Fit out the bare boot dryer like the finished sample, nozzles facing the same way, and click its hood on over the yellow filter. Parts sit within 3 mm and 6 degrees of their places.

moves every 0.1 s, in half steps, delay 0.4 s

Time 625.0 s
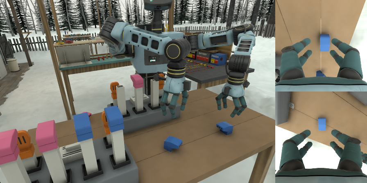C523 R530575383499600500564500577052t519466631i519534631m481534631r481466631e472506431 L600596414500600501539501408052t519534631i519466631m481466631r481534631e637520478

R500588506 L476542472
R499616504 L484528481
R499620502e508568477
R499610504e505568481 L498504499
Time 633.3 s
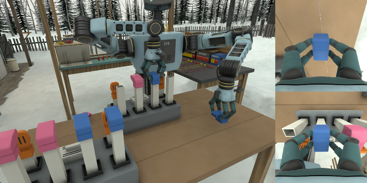C523 R516560443499600501409500459048t519468631i519532631m481532631r481469631e440504440 L588596414499600498517498402034t519524630i519474631m481474631r481524631e634520474

R434442501500548500500e439496544 L414386566497566508500
R402464500500572500500e413514557 L412384566500568506500
R374488500500592500500e390540572 L413384564500568506500
R355500500499606502500 L413386564502568507500
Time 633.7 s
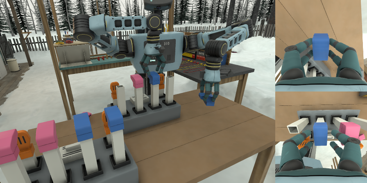C523 R514551443499600501407500464050t519467631i519533631m481533631r481467631e438502443 L574577425495600496480495402034t519524630i519474631m481474631r481524631e634512477

R346508501499614502500 L414388564501566509500
R346514501499616502500 L417396563503564510500
R350532502499612502500 L422422561504562508500
R356552502501608503500 L428456557504558508500e457482478
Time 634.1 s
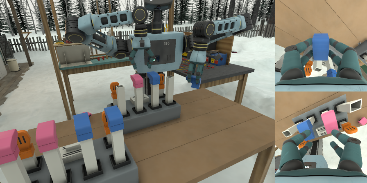C523 R496547443501600501400501510052t519466631i519534631m481534631r481467631e422507454 L560559435490600498445493417034t519524630i519474631m481474631r481524631e630505477

R370568501501598503500 L437494549504550506500
R382576501500590504500e470606610 L447520540502542505500
R389584502500586504500e481582625 L463536531502530505500
R389594502500586504500e494548638 L477542521500520504500
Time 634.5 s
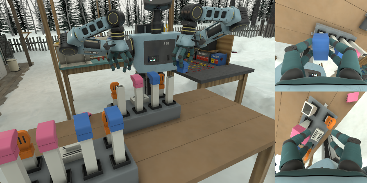C523 R471551443502600500426501568052t519466631i519534631m481534631r481466631e406527471 L547545445487599503420491441034t519524630i519474631m481474631r481524631e623501474

R390608504500584504500e500514649 L488534515
R394620504500580504500e508478639 L495520509
R396626504500574506500 L499508504500502500500
R401626502500572506500
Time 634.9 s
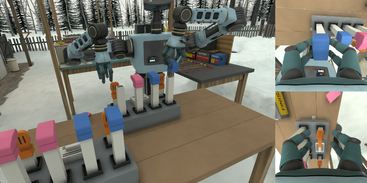C523 R452565442502600500469500595052t519466631i519534631m481534631r481466631e402542491 L539549450486599507410490458034t519524630i519474631m481474631r481524631e620502471

R409620503498566506500 L502500501
R420608503499558504500e511496540
R435588504499546504500
R450566503499536504500
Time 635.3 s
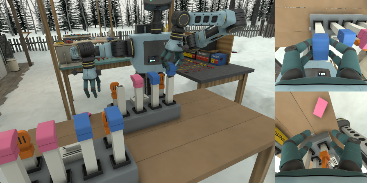C523 R435585442501600501512499599052t519466631i519534631m481534631r481466631e404540511 L538552451485599508409490460034t519524630i519474631m481474631r481524631e619503470

R469544503499524504500
R484522503
hold
hold
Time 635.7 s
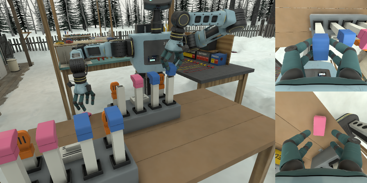C523 R423601442500600501541499591052t519466631i519534631m481534631r481466631e405539516 L538552451485599508409490460034t519524630i519474631m481474631r481524631e619503470

hold
hold
hold
hold
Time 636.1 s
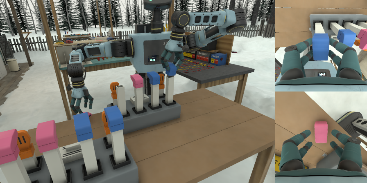C523 R421604442499600500546500589052t519466631i519534631m481534631r481466631e405539516 L538552451485599508409490460034t519524630i519474631m481474631r481524631e619503470

R504498501 L503500503
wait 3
R499520504 L503504503
R496540505499500497500 L505510504
R496548505 L506514502
R498542506t500505500i500495500m500495500r500505500e500504496 L504512501t500481494i500532486m500532486r500469486
R500530504e500506496 L499508504
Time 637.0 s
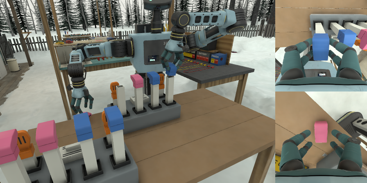C523 R421604442499600500546500589052t519466631i519534631m481534631r481466631e405539516 L538552451485599508409490460034t519524630i519474631m481474631r481524631e620503470

R501520503t500505500i500495500m500495500 L495504507
Rt500505500i500495500m500495500r500505500 L493500508
R501504503t500504500i500495500m500495500r500505500 L493500506
Rt500505500i500495500m500495500 L494504504498500495500
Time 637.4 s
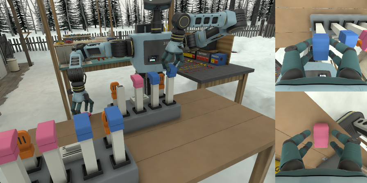C523 R420611443500600500546500589048t519468631i519532631m481532631r481468631e405539515 L539554451485599508409490460034t519524630i519474631m481474631r481524631e620504470

Rt500500501i500499500m500499500r500500501 L496508505495500490500
Rt500508498i500488497m500488497r500512497 L496514505492500482500
Rt500516495i500475492m500476492r500525492 L496518505489500479500
Rt500522491i500467486m500467486r500533486 L496520505489500479500
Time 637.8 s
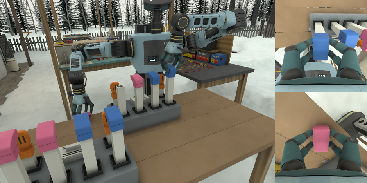C523 R420613443500600500546500589038t519473631i519528631m481527631r481473631e405539515 L538554452485599508409490460034t519524630i519474631m481474631r481524631e619503469

Rt500521492 L498520506491500484500
Rt500520493 L500516504
Rt500519493r500530487 L503514503
hold
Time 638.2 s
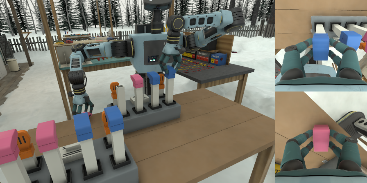C523 R420613443500600500546500589035t519475631i519526631m481526631r481475631e405539515 L537557452495600503408497460034t519524630i519474631m481474631r481524631e613500468

hold
hold
hold
R502476501 Lt500490498i500517495m500517495r500483495
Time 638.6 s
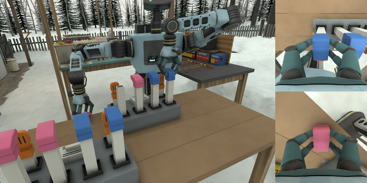C523 R420613443500600500546500589034t519476630i519526631m481526631r481475631e405539515 L537560452501600500408501460034t519524630i519474631m481474631r481524631e612500467

R506454500500494500500 Lt500499500i500499500m500499500r500499500
R520432497498476499500 Lt500502500i500498500m500498500r500502500
R536422490496454499500e500502496 Lt500504500i500496500m500496500r500504500
R552414485496432499500e495502485 Lt500507500i500495500m500494500r500508500
R563410480495418496500e493506474 L501496503t500507500i500495500r500507500
